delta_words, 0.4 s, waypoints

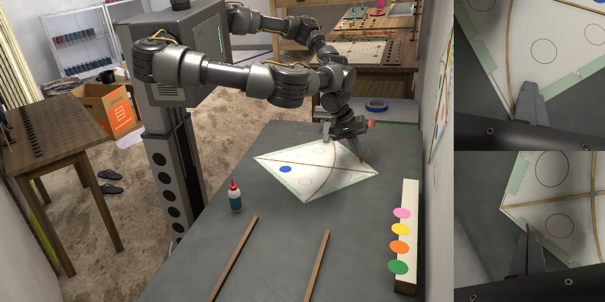R 354 664 1021, 34 93 -16, -84 38 39, 0. L 288 697 1196, -24 82 -52, -91 0 41, 0. Base. Camera 713, -7 50 86, 99 14 0

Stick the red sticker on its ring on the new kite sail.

R left 19 down 12 away 7 tipaway 1 tipleft 1 close 1 L down 3 tipaway 0
